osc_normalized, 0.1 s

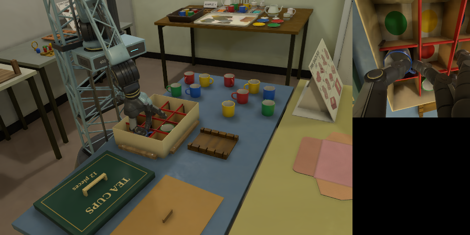R 640 -182 77, -4 18 -98, -18 97 19, 0, tips 0 -13 176, 30 101 174, 0 10 178, -30 102 174. Base. Camera 1525 -777 767, -64 56 -52, 69 72 -8

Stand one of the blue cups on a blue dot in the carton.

[0.000, 0.000, 0.000, 0.000, 0.000, 0.000, 0.98, 0.000, -0.015, 0.001, 0.000, 0.015, -0.010, 0.000, 0.015, -0.001, 0.000, 0.000, 0.000, 0.000, 0.000, 0.000]
